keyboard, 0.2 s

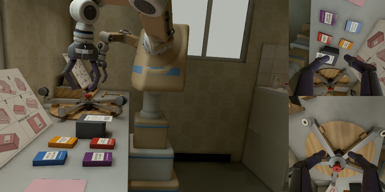R -317 169 1354, -10 99 -14, 98 8 -16, 56, tips 0 -37 146, 0 36 146. L -203 104 648, -8 98 20, -92 0 -40, 36, tips 0 26 146, 0 -26 146. Base. Camera 1125, 1 19 98, 100 -6 0

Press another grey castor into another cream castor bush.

R> a23 f1 w49 k1 e11 j2
